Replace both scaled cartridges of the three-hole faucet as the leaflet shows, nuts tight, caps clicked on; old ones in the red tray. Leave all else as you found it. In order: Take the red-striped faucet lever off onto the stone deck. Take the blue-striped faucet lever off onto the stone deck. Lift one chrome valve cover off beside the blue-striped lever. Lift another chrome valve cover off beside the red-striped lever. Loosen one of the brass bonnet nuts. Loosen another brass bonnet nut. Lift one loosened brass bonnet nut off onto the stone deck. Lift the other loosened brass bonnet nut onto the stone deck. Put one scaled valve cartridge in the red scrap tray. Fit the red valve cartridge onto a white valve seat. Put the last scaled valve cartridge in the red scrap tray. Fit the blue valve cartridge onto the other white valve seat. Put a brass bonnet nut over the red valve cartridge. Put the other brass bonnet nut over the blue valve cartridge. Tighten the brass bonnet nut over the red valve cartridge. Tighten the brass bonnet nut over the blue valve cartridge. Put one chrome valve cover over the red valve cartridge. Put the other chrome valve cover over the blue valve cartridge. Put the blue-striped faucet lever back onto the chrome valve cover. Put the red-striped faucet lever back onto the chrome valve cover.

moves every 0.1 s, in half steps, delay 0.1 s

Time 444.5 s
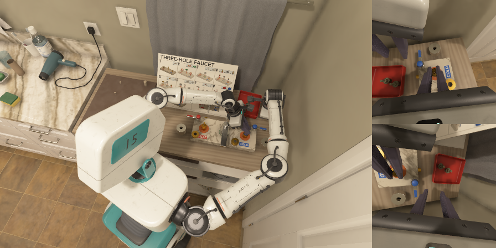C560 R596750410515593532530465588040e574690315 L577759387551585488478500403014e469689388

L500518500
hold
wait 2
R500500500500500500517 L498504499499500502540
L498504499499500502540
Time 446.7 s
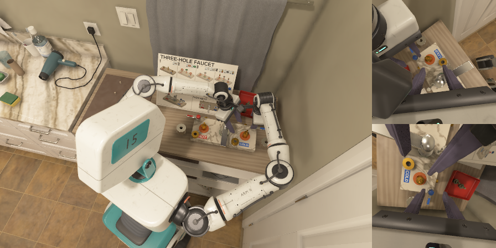C560 R578752394508598517504482598057e577687307 L553746388535594492431520431056e454671395

R422524431475464507500e505502491 L385506504527578525500
R433542440480468507500e506512494 L384506502523578524500
R453552457484478507500e505520498 L386510503518580526500
R477546480493490505500e503518502 L390520505513578526500
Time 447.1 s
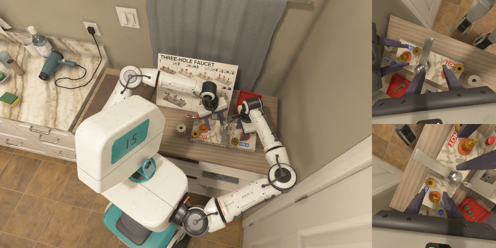C560 R563760380502600502480498598057e578689305 L528747389515599497402515486056e443667400

R492530493 L408542504509564521500
L437572501505542516500
R500502500 L466578499501522510500
L487560499500510504500
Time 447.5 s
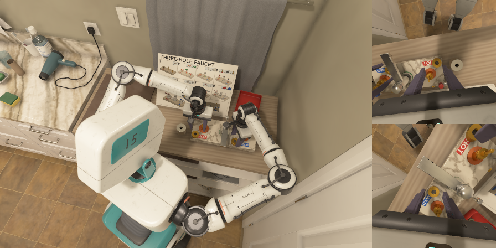C560 R561765378500600501477499597057e578691305 L511758389501600500404501527056e440671404

L498534499
L500514500
hold
hold
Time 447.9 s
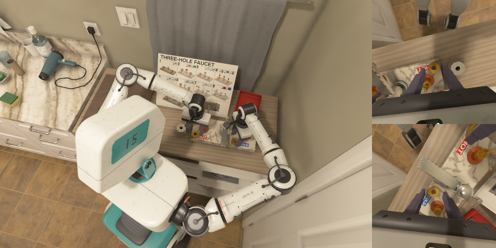C560 R561765379500600501478499597057e578691305 L510765389500600500405500530056e441673405

R500514500 L500514500
R501528498 L500526500
R501532498 L500530500
R500524500500500500500 L500524500
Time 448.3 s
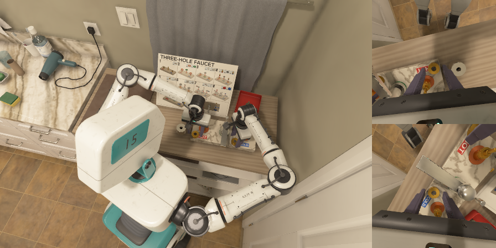C560 R561769378500600500478500597057e579693305 L510768389500600500404500530056e441675406

R500512500 L498514499
R500504500
hold
hold
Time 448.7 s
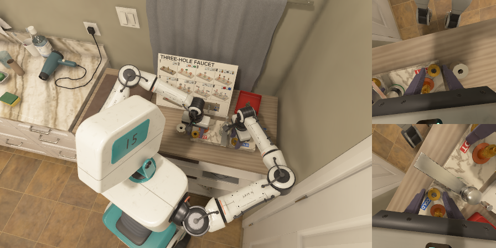C560 R561771378500600500478500597057e579694306 L510771389500600500404500529056e442676406

R500500500500500500460 L502498501500500500460
R500500500500500500460 L500500500500500500460
R500500500500500500460 L500500500500500500460
L500500500500500500460
R500500500500500500460 L500500500500500500490
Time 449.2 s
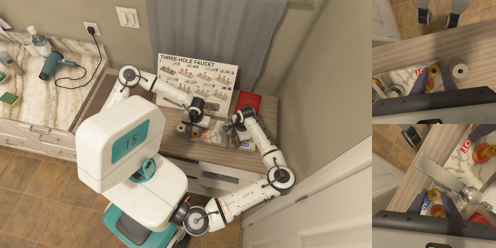C560 R561771378500600500477500597038e579694306 L510771389500600500404500529038e442676406

R500498500500500500490 L500500500500500500490
R500496500500498500490 L500498500500498500490
R499486502500490500490 L500488500500490500500
R502472501500482500500 L500474500500478500500
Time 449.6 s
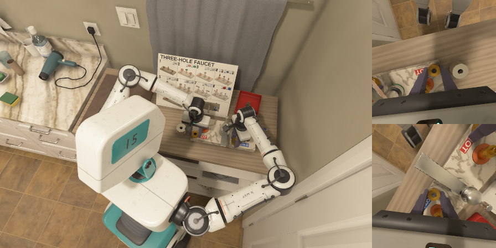C560 R561770378500600500474500597038e579693306 L510770389500600500404500526038e442675406

R502448501500466500500 L500452500500458500500e495464484
R507430504500448500500 L502434501500438500500
R527434517498434499500 L511436509500424500500
R547454531498428499500e486490524 L521452519500418500500
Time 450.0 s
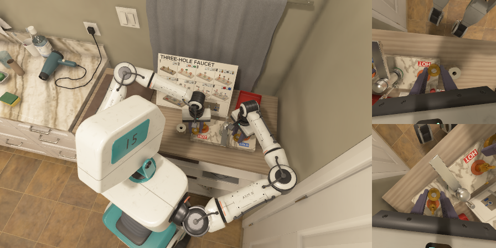C560 R564757380500600500441500581038e578690306 L511758390500600500402500483038e440667402

R556474536500428500500e486494524 L533472528499416502500
R554486535501432498500e486500529 L539486533499416502500
R537496523501448498500e491504520 L540494531500418500500
R518502513501468498500 L533498528503424499500
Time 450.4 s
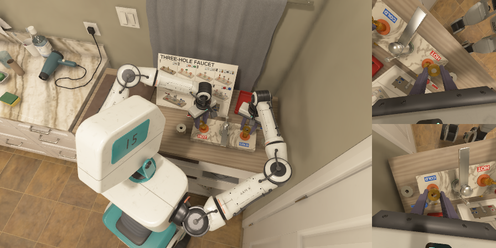C560 R574753387500600499410500544038e575689312 L519753397499600499432499427038e447666397

R507504504501484498500 L520498518503442499500
L509500508501462498500
L503500504501482498500
hold
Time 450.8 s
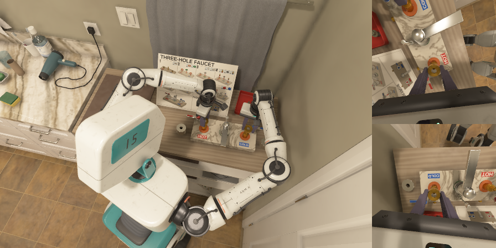C560 R575754387500600500407500538038e575690312 L522753399500600500458500409038e449665395

L500500500500500500500
hold
R500502500 L500502500
R500512500 L500512500
R500524500 L500524500
